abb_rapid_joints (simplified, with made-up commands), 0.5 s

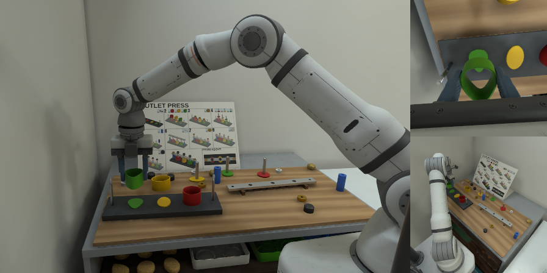R joints -50 46 74 0 61 56, 481 500 120, 0 0 -100, -10 -100 0, 52. Torso joints 511. Base. Camera -292 488 469, 93 -24 -29, -24 -97 3
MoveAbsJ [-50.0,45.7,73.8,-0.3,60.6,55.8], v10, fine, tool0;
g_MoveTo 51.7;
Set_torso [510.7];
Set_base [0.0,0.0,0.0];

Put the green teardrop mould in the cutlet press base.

MoveAbsJ [-50.1,47.4,74.4,-0.4,58.1,56.1], v40, fine, tool0;
g_MoveTo 40.4;
